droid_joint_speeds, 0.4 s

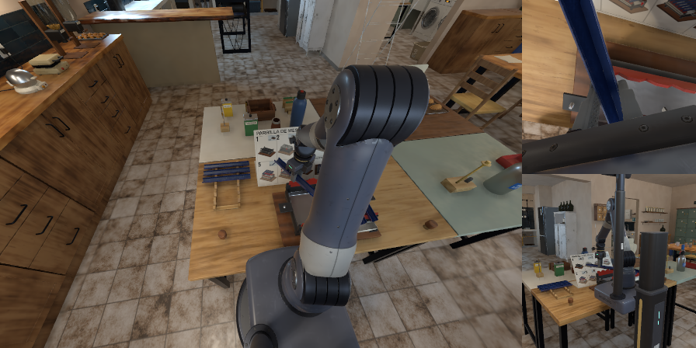R joints 11 28 102 1 49 -41, 438 -69 199, 1 1 -100, 50 -87 -1, 28. Torso joints 534. Base. Head -8 52. Camera 15 143 793, 61 -9 -79, -14 -99 0

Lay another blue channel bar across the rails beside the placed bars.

[0.58, -0.01, 0.02, -0.01, -0.01, 0.12, 1.00, 0.000, 0.000, 0.000, 0.000, 0.00, 0.00]
